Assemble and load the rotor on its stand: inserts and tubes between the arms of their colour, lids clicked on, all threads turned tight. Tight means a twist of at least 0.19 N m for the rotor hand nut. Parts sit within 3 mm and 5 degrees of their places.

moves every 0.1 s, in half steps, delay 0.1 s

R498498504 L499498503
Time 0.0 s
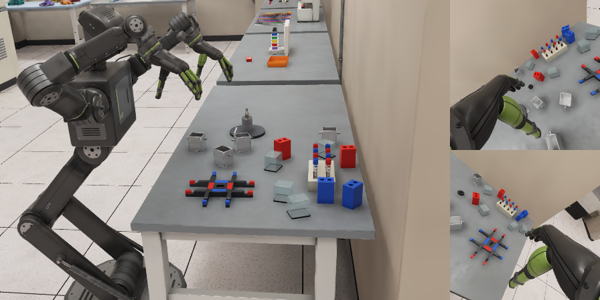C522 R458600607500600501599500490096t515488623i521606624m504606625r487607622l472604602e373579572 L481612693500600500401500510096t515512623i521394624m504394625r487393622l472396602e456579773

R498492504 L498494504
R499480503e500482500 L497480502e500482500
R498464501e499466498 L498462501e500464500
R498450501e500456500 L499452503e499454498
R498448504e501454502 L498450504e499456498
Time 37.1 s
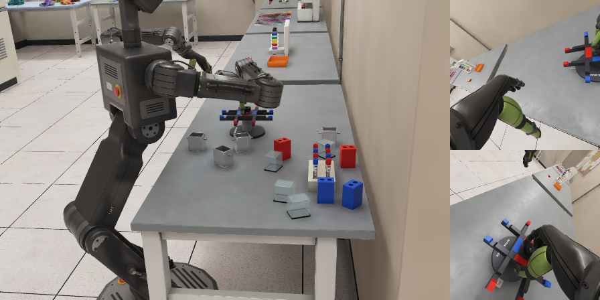C522 R508658746497600499502501600033t515514624i517581626m506544574r490540566l478539559e526614648 L464637796500600500415500447096t515512623i521394624m504394625r487393622l472396602e370594811

R540498495503472501500
R536498486501470502500i499497500
R529498479500470500500
R520498472500470500500i500496499
R510498467500470500500i501495499
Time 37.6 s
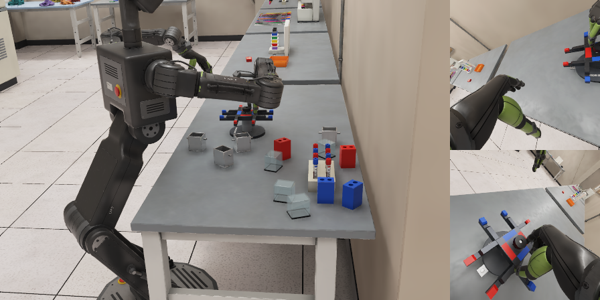C522 R519658746497600500475499597035t515513624i514585626m506544574r490540566l478539559e526614648 L464637796501600500415500447096t515512623i521394624m504394625r487393622l472396602e370594811

R498500468500470500500i502493500e502496492
R487498473500470500500i503493500e501498497
R474500481500468500500
R468502492500468500500
R471500507500470500500i501504501
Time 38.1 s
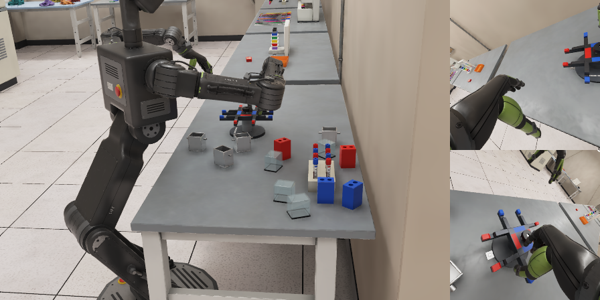C522 R519658739497600500449499586030t515513624i515574625m506544574r490540566l478539559e526615646 L464637796501600500415500447096t515512623i521394624m504394625r487393622l472396602e370594810

R474500519497470499500i500506501
R481500526497470499500i500506501
R489500534500470500500i499508501
R501498538502470499500i499507500
R512498537501470497500i498506500
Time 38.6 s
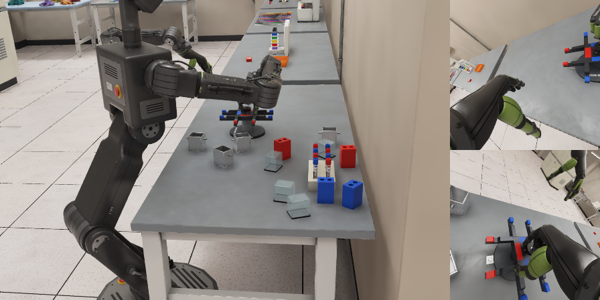C522 R513658744497600499426499568032t515514624i517578626m506544574r490540566l478539559e524616657 L464637796501600500415500447096t515512623i521394624m504394625r487393622l472396602e370594810

R522498531500472500500i498503499
R527498523500472500500i498500499
R529498512502470499500i499497500
R532498501501470497500i500496500
R528498489500478500500i501496500
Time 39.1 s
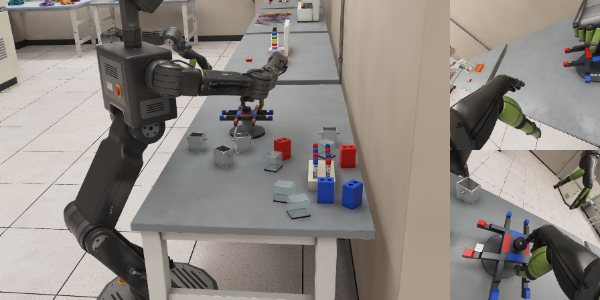C522 R519659752497600499410498544035t515514624i514584625m506544574r490540566l478539559e519613675 L464637796500600500415500447096t515512623i521394624m504394625r487393622l472396602e370594811

R524498477500484500500
R515498469499490498500i502492500
R504498459i504491501
R488500453
R477500460e516508459
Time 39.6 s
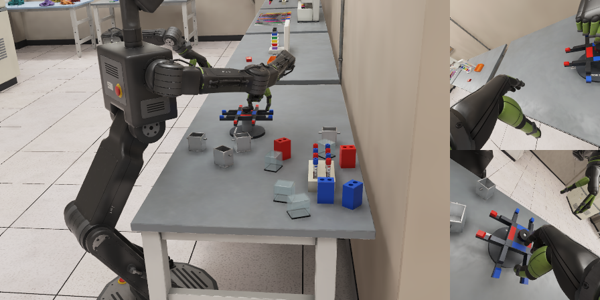C522 R525658749498600499406499533031t515513624i514576625m506544574r490540566l478539559e518611677 L464637797500600499415500447096t515512623i521394624m504394625r487393622l472396602e370594811

R469500477i501505500e511504473
R468500492i500504500
R469500504i499504500
R473500510
R483498506i498503500
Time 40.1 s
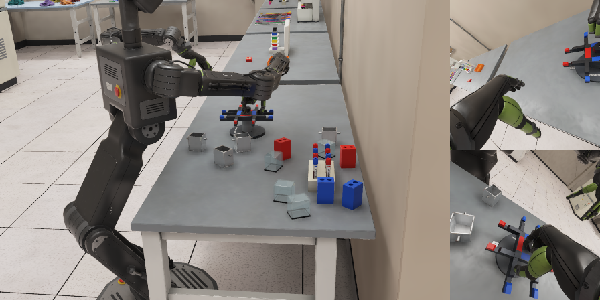C522 R518659743498600499405499532032t515514624i516578626m506544574r490540566l478539559e521613669 L464637796501600500415500447096t515512623i521394624m504394625r487393622l472396602e370594810

hold
Ri498504500
hold
R498498501i499503499
R495498510
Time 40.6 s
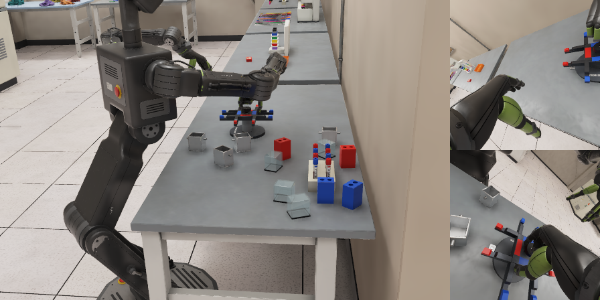C522 R516659744498600498405499532033t515514624i515580626m506544574r490540566l478539559e521614670 L464637796501600500415500447096t515512623i521394624m504394625r487393622l472396602e370594810

R493496522
R497496528
R506498527i499499500
R516498521i500498501
R523498514
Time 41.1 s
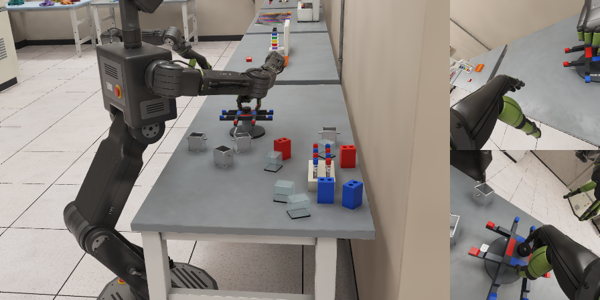C522 R515659751498600498405499532034t515514624i514583625m506544574r490540566l478539559e518613677 L464637796501600500415500447096t515512623i521394624m504394625r487393622l472396602e370594810

R528498506i501497500
R530498495
R528498484i501494500
R523498473
R515498464i502492500
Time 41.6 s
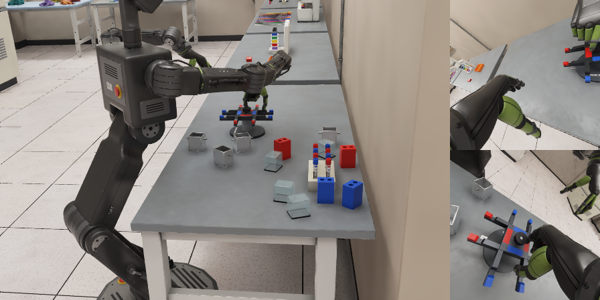C522 R522659753498600499405498532036t515513624i513585625m506544574r490540566l478539559e515611682 L464637796501600500415500447096t515512623i521394624m504394625r487393622l472396602e370594811

R505498456i504492500
R489500457e518506457
R475500466i502502501
R470500479i501505501
R467500490i500505500
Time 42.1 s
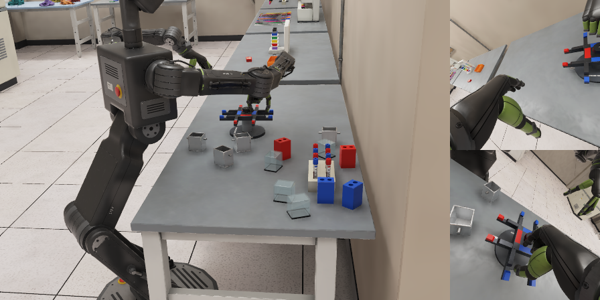C522 R523658744498600499405499533030t515513624i516575625m506544574r490540566l478539559e521612672 L464637796501600500415500447096t515512623i521394624m504394625r487393622l472396602e370594810

R468500502i499506500
R473498510i499504500
R479498519i498504500
R483498525i498505500
R495498529
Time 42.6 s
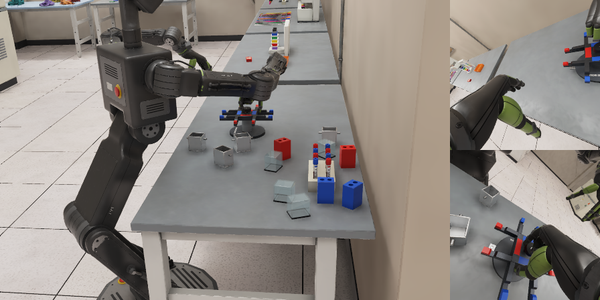C522 R516659745498600498405499532032t515514624i517579625m506544574r490540566l478539559e521614671 L464637796500600500415500447096t515512623i521394624m504394625r487393622l472396602e370594810

R505496530i498501500
R514498522i499499500
R523498514i500498500
R528498503
R529498493i501497500
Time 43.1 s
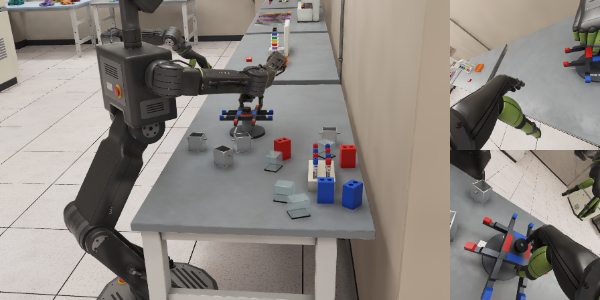C522 R518659753498600498405498532034t515514624i514583625m506544574r490540566l478539559e516612680 L464637796501600500415500447096t515512623i521394624m504394625r487393622l472396602e370594811

R528498484
R524498475i501493500
R516498463i502492500
R505498456i504491500
R488500455e519506459
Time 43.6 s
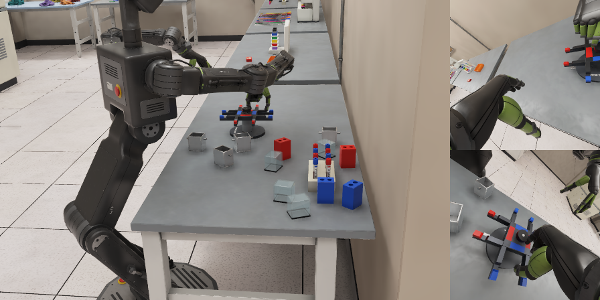C522 R525659751498600499406499533033t515513624i513580625m506544574r490540566l478539559e517611680 L464637797500600499415500447096t515512623i521394624m504394625r487393622l472396602e370594811

R477500465
R470500479i501504501
R467500490i500504501
R468500502i499505500
R472500511i498506500
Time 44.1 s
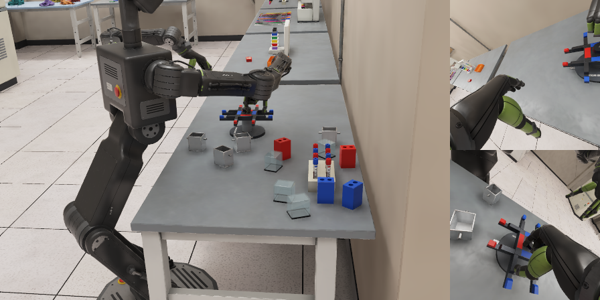C522 R520659743498600499405499532031t515514624i517575626m506544574r490540566l478539559e521613670 L464637796501600500415500447096t515512623i521394624m504394625r487393622l472396602e370594810

R479498519i498505500
R483496525
R495498529i498504500
R507498529
R516498521i500499500
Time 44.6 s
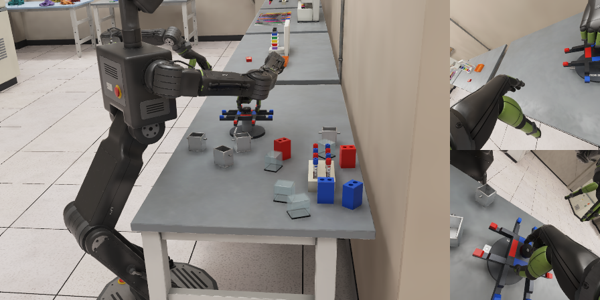C522 R515659749498600498405499532034t515514624i515583626m506544574r490540566l478539559e519614675 L464637796501600500415500447096t515512623i521394624m504394625r487393622l472396602e370594810

R523498514i500497500
R527498504
R528498496i501497500
R521498491i501495500
Ri502494500
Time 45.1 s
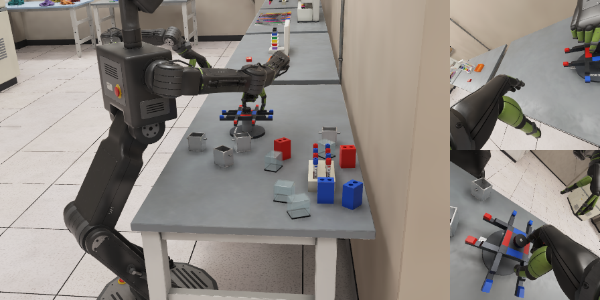C522 R521659753498600499405498532035t515513624i514584626m506544574r490540566l478539559e515611683 L464637796501600500415500447096t515512623i521394624m504394625r487393622l472396602e370594811

hold
Ri502494500
R502498492i502493499
R509498485
R516498473
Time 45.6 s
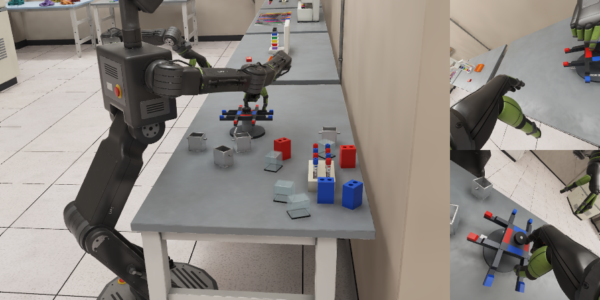C522 R522659753498600499405499533034t515513624i514582625m506544574r490540566l478539559e515611683 L464637796501600500415500447096t515512623i521394624m504394625r487393622l472396602e370594811

R512498464i502495500
R502498458500498500500i503497501e519502464
R488500460
R479500468i502504501
R472500480i501505501
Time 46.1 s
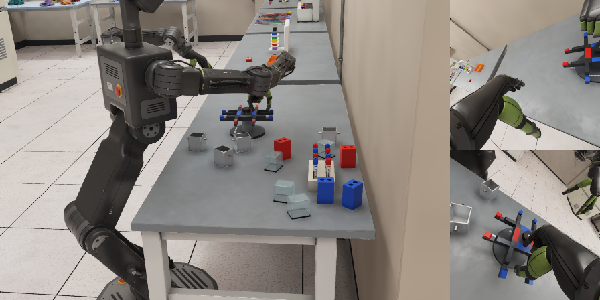C522 R525659746498600499406499533030t515514624i516574625m506544574r490540566l478539559e520611674 L464637796501600500415500447096t515512623i521394624m504394625r487393622l472396602e370594811

R470498491i500506500
R468500502i499506500
R471500510i499505500
R476498518i498506500
R483496525
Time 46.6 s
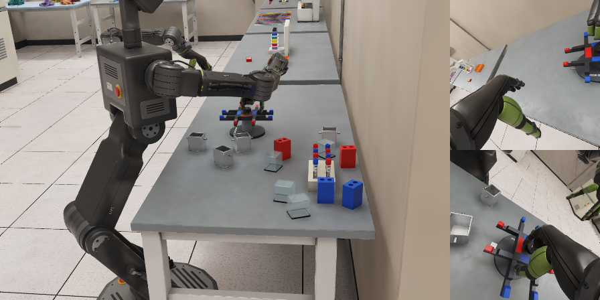C522 R517659744498600499405499532032t515514624i517578625m506544574r490540566l478539559e521614670 L464637796501600500415500447096t515512623i521394624m504394625r487393622l472396602e370594810

R495496529i497503500
R507498529i498500500
R517500522i499498500
R523498514i500497500
R528496503i501498500
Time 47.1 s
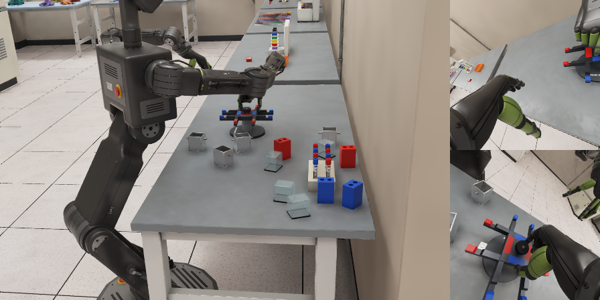C522 R517659752498600499405499532034t515514624i514582626m506544574r490540566l478539559e517613679 L464637796501600500415500447096t515512623i521394624m504394625r487393622l472396602e370594811

R530498495i501497500
R527498483i501496500
R523498473
R515500464i502493500
R502500458i503493500
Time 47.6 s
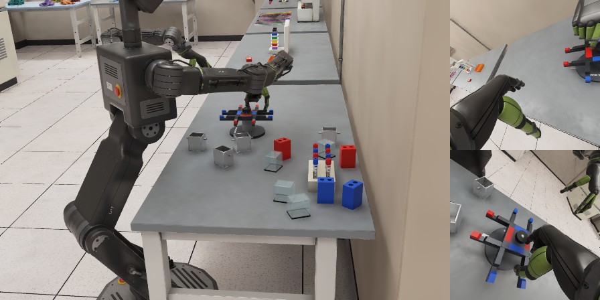C522 R524659752498600499406499533035t515513624i513584625m506544574r490540566l478539559e516611681 L464637797501600500415500447096t515512623i521394624m504394625r487393622l472396602e370594811

R487500458i503498500e519506459
R478500466i503503500
R470500479i502505501
R467500490i500505501
R468500502i499505500
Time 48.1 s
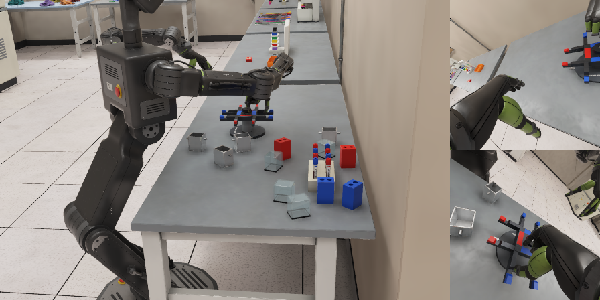C522 R522659743498600499405499532031t515514624i517576625m506544574r490540566l478539559e521613671 L464637796501600500415500447096t515512623i521394624m504394625r487393622l472396602e370594810

R472500511i499506500
R476498518i499505500
R483496525i498505500
R495498529
R506498527i498500500
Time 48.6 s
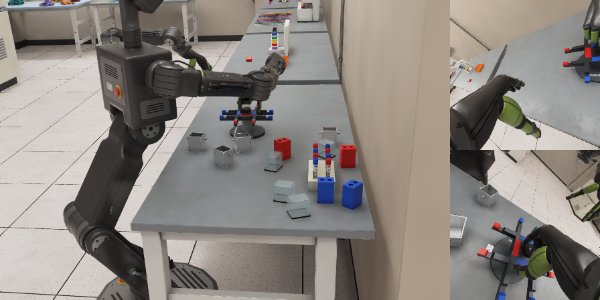C522 R515659747498600499405499532034t515514624i516583626m506544574r490540566l478539559e520614673 L464637796501600500415500447096t515512623i521394624m504394625r487393622l472396602e370594810

R516498521i499498500
R523498514i500497500
R528498503
R532496494i501496500
R528498484
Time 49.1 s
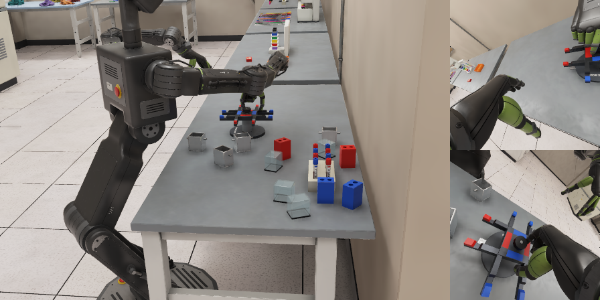C522 R520659753498600499405498532035t515513624i514583625m506544574r490540566l478539559e516612681 L464637796501600500415500447096t515512623i521394624m504394625r487393622l472396602e370594811

R524500475i501494500
R525500472i502493500
R522500479i503493500
R502498506
R475498535i501501500
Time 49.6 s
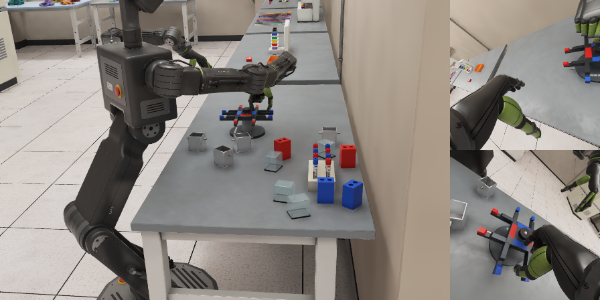C522 R527660750498600499406498533032t515513624i515578625m506544574r490540566l478539559e516611681 L464637796501600500415500447096t515512623i521394624m504394625r487393622l472396602e370594811

R454498535i500503500
R440498515i499503500e510508482
R446500483
R455502460
R473500465
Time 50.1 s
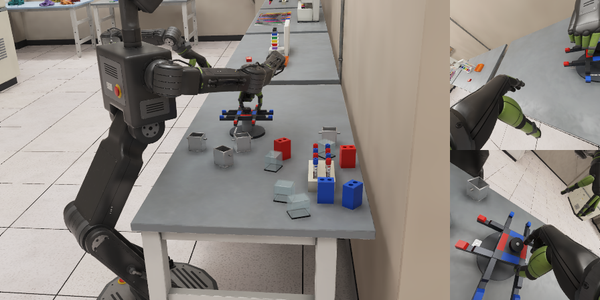C522 R515660755499600499405499532033t515514624i515580625m506544574r490540566l478539559e516612681 L464637797501600499415500447096t515512623i521394624m504394625r487393622l472396602e370594811

hold
R496498498
hold
hold
hold
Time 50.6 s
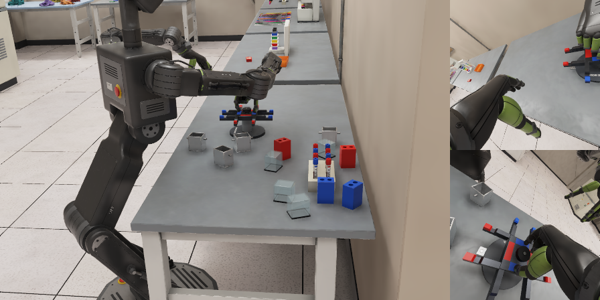C522 R512660751498600499405499532033t515514624i515580625m506544574r490540566l478539559e519614675 L464637796501600500415500447096t515512623i521394624m504394625r487393622l472396602e370594810

hold
R499498496
R499498496
hold
hold
hold
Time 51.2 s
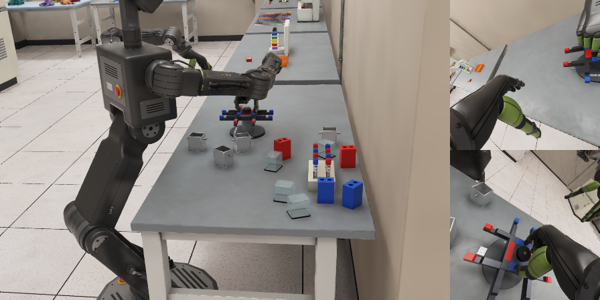C522 R512660751498600499405499532033t515514624i515580625m506544574r490540566l478539559e519614675 L464637796501600500415500447096t515512623i521394624m504394625r487393622l472396602e370594811

Rt500505500i500495500
hold
Rt500505500i500495500
Rt500504500i500495500
Rt500504500i500495500
Rt500504500i500495500
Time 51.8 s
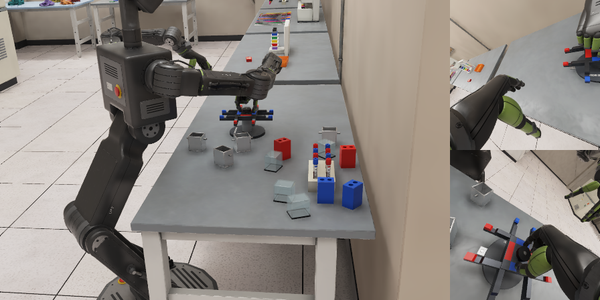C522 R512660751498600499405499532024t515520625i515573625m506544574r490540566l478539559e519614675 L464637796501600500415500447096t515512623i521394624m504394625r487393622l472396602e370594811

Rt500504500i500495500
Rt500504500i500498500
Rt500501500i500499500
Rt501511497i502489497m500500499r500500499
Rt502523493i503477493m500500497r500500497l501500498
Rt503532489i505468488
R499498498500514500500m500500497r500500497l501501497
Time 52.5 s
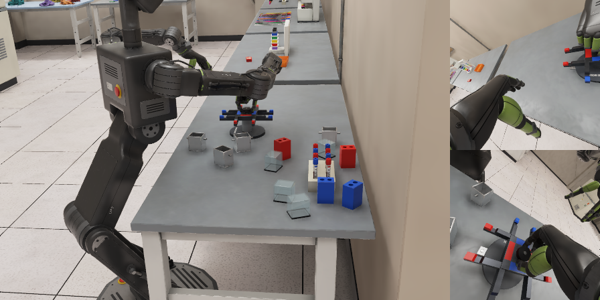C522 R512660751498600499405499532016t515525624i515569625m506544572r490540564l479539558e519614675 L464637796501600500415500447096t515512623i521394624m504394625r487393622l472396602e370594811

R501496497500540500500t503531489m500500497r500500497
R501496497500558500500t502529490i505472490m500500497r500500497l500500498
R502496499502562499500t502530489i505471489m500500497r500500497l500500498e519502442
R502496499502564499500t503531489i506469488m500500497r500500497l500500498
R502496499500564500500t502528491i505472490m500500497l500501498
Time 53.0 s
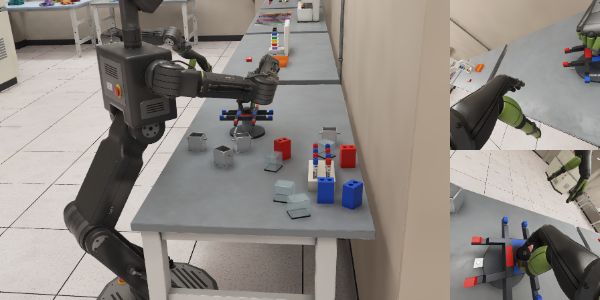C522 R512660751498600499428499569015t516525624i514568625m507544568r490540560l479540554e523616665 L464637796501600500415500447096t515512623i521394624m504394625r487393622l472396602e370594811

R502496499500564500500t502531489i506469488m500500497r500501498l500501498
R502496499502562499500m500500497l500501498
R503496498502562499500t501528490i505472490m500501498
R503496498500564500500t502531488i506469488r499501499l500501499e507480478
R503496498500564500500m500501499
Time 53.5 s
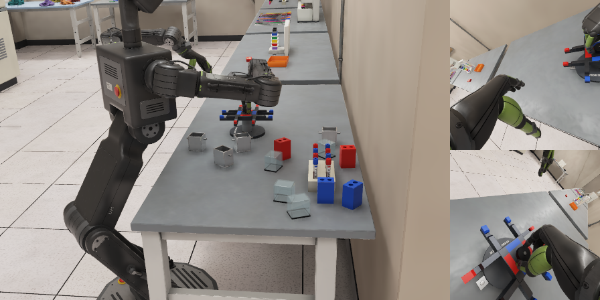C522 R512660751497600500479500598016t516525624i515568625m507544563r490541557l478541551e526614653 L464637796501600500415500447096t515512623i521394624m504394625r487393622l472396602e370594811

R502496499499562498500t501531489r499501499
R502496499499564498500r500502499
R502496496500564500500
R502496496500564500500t500529489i505472489
R501496497500562500500t500530489i505471488
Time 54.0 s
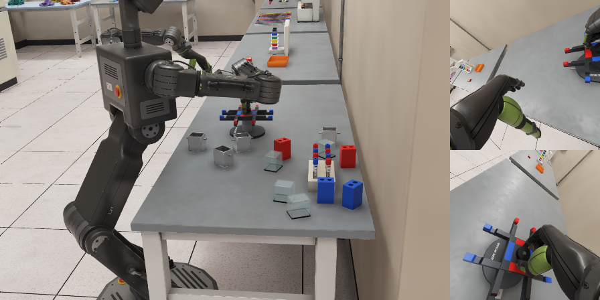C522 R512660751497600501538500593016t516525624i515568625m507545563r490543556l478542551e526612653 L464637796501600500415500447096t515512623i521394624m504394625r487393622l472396602e370594811

R501496497500564500500t500529490i505472489
R502496496499564498500t500526491i504475491
R502496496499562498500t499518495i503482495m500500499l500500499e486500552
R501496497500562500500t499516496i503484496
R501496497500562500500t499520495i503481495
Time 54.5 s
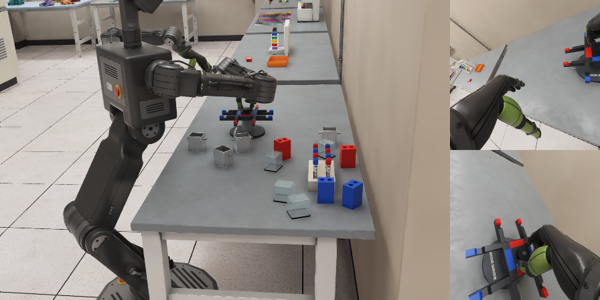C522 R512660751498600502580500560017t516524624i515568625m507545562r490543556l478542551e523615664 L464637796501600500415500447096t515512623i521394624m504394625r487393622l472396602e370594811

R499496496498562501500t500520495i503483495
R499498496497564499500t501516496i502487496m500500501e476494559
R499498496499564498500l501500501e481468555
R499498496500562500500e482456553
R499498496498562501500e477456553
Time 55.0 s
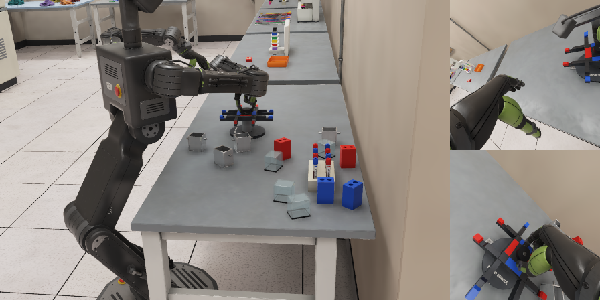C522 R513660751499600502600501498018t514524624i516568625m507545562r490543556l478542551e517613678 L464637796501600500415500447096t515512623i521394624m504394625r487393622l472396602e370594811

R499498496498562501500e475456550
R498496497500562500500e473470544
R498496497500562500500
R498496497500562500500e468492542
R497496495500562500500t503516496e468474542
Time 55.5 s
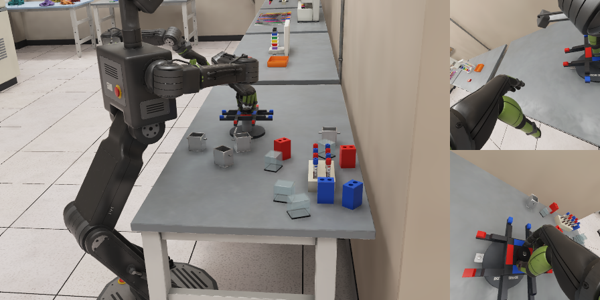C522 R513660751499600501581501442018t514524624i516568625m507545563r490543556l478542551e510605691 L464637796500600500415500447096t515512623i521394624m504394625r487393622l472396602e370594811

R497496495500562500500t504519495i501483495e469474537
R498496497500550500500t505522494i501480494e471482533
R497496495500492500500t506524493i501478493e500504500
R497498495t508524493
Rt504522493i503478493
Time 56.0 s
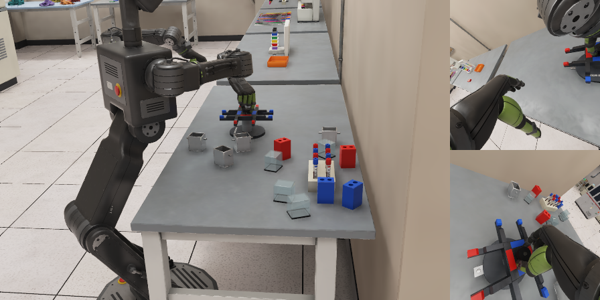C522 R513660751500600501563501422017t516525624i515568625m507545563r490543556l478542551e505601697 L464637796501600500415500447096t515512623i521394624m504394625r487393622l472396602e370594811

hold
hold
R498498497500500500500t502524492i503477492
hold
Rt502524493
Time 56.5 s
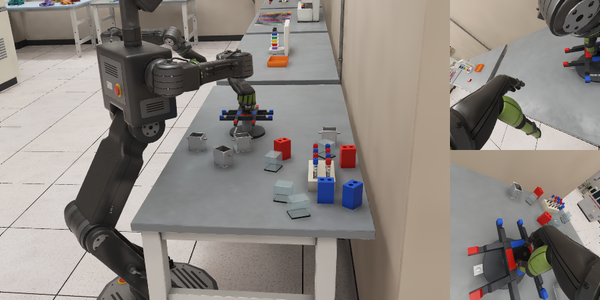C522 R513660751500600501563501422016t516525624i516568625m507545563r490543556l478542551e506602696 L464637796501600500415500447096t515512623i521394624m504394625r487393622l472396602e370594811

hold
Rt501521494i502479494
Rt501510498i501490498
Rt500499500i500501500
R498498497t500498500i500503500
Rt500496500i500504500
Rt500489500i500511500m500499504r500499502l500499501
Rt499489500m500498507r500498506l501498505
Rt499494500i499506500m500498507r500499504l500499504
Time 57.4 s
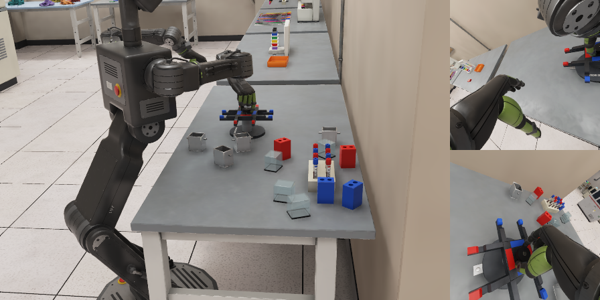C522 R513660751500600501563501422025t516519624i516574626m507545564r490543556l478542551e506602696 L464637796501600500415500447096t515512623i521394624m504394625r487393622l472396602e370593811

Rm500500506r500498506l501498504
Rm500501505l501498503
Rl501499503
R498498497500486500500r500500502l500500502
R497496495500470500500r500500502
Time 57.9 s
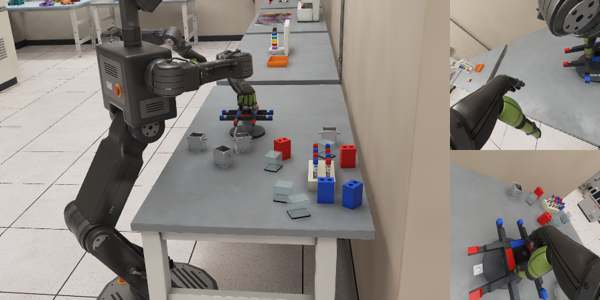C522 R513660751500600501563501422034t515513624i515581626m507544574r490540564l479538558e506602696 L464637796501600500415500447096t515512623i521394624m504394625r487393622l472396602e370594811

R498496494500464500500l500500501
R498496497500462500500l500500501
R498496497501450502500
R499498498501432502500e529476464
R499498498500424500500
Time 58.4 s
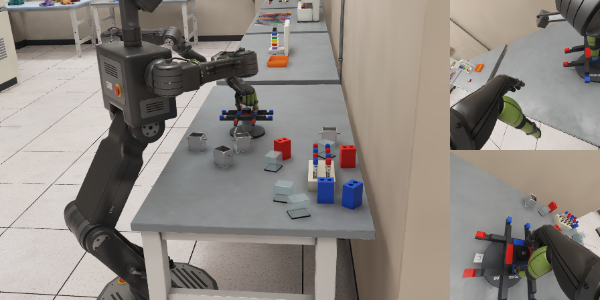C522 R512660751499600501587501450034t515513624i515581626m507544574r490540566l479539559e511599691 L464637796501600500415500447096t515512623i521394624m504394625r487393622l472396602e370594811

R498496497502422499500
R499496496502444499500
R499498496500478500500
hold
hold
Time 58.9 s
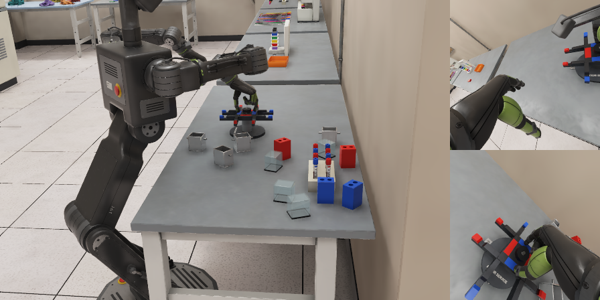C522 R512660751499600502600501503034t515513624i515581626m507544574r490540566l479539559e517595681 L464637796501600500415500447096t515512623i521394624m504394625r487393622l472396602e370593811

R499498498
hold
hold
R499498498
hold
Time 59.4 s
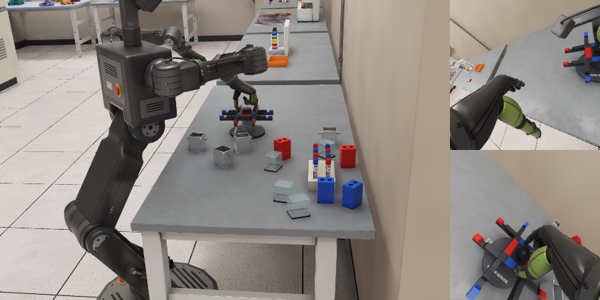C522 R512660751499600501600501503034t515513624i515581626m507544574r490540566l479539559e517595681 L464637796501600500415500447096t515512623i521394624m504394625r487393622l472396602e370593811

hold
hold
R501498497t500505500i500495500
R503498498500502500500
Rt500505500i500495500
Rt500504500i500494500
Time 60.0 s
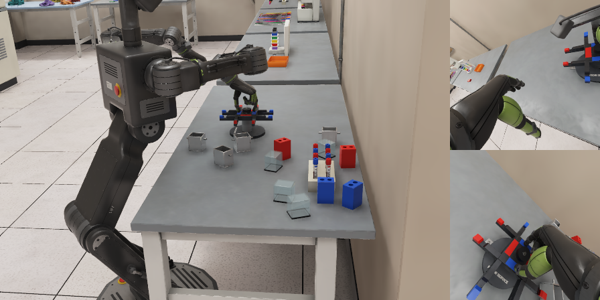C522 R512660751499600501600501502029t515516624i515577626m507544574r490540566l479539559e517595681 L464637796501600500415500447096t515512623i521394624m504394625r487393622l472396602e370593811

Rt500504500i500494500
R498498497500502500500t500504500i500494500
R499498496500512500500t500504500i500494500
R501498497501522502500t499504500i500494500e491502515
R499498498500524500500t500505499i501494499
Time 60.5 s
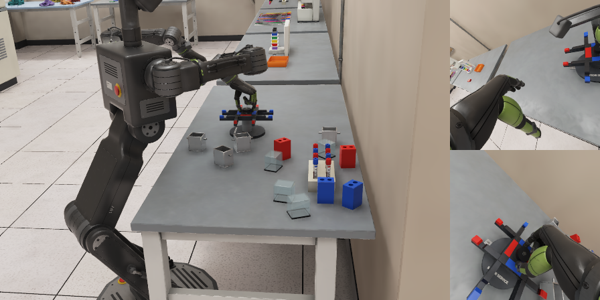C522 R512660751499600501600501498020t515521625i515569626m507544574r490540566l479539559e517595682 L464637796501600500415500447096t515512623i521394624m504394625r487393622l472396602e370593811

R498498497500524500500t502517496i503482495m500500498r500500498l500501498
R497498495500526500500t504529491i504472489m500500497r500500497l501500497
R497498495500524500500t504531489i505468486m500500497r500500497l501501497
R497498495500516500500m500500497r500500497l501501497
Rm500500497r500500497
